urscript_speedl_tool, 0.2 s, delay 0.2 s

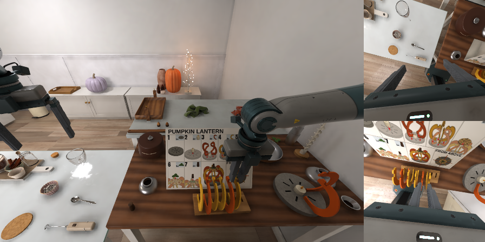R 194 425 266, 2 100 0, 100 -2 5, 19. L -443 285 311, 0 100 0, 91 0 41, 128. Base. Camera 636, 0 57 83, 100 0 0

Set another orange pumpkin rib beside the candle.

speedl(in_tool([-0.001, 0.001, 0.000, 0.00, 0.00, 0.00]), a=5) # right
rq_move(217) # right
speedl(in_tool([-0.001, 0.001, -0.001, 0.00, 0.00, 0.00]), a=5) # left
rq_move(0) # left
set_base([0.000, 0.000, 0.00])
